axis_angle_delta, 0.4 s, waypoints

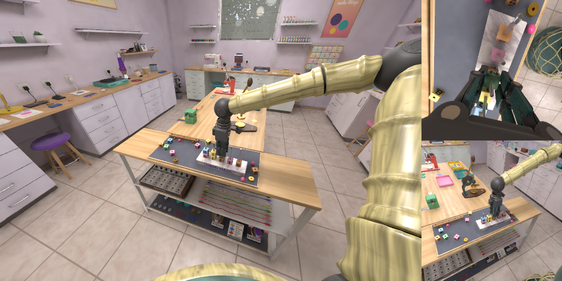R 668 -191 111, 0 -1 -100, -84 55 0, 27. Base. Head -12 36. Camera 136 -19 579, 79 -17 -59, -21 -98 0

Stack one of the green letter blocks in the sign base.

position: 0.0 0.0 -1.1; rotation: 0.87 0.47 0.12 0.1; gripper: 4.2
base: 0.0 0.0 0.0
head: 0.3 0.0
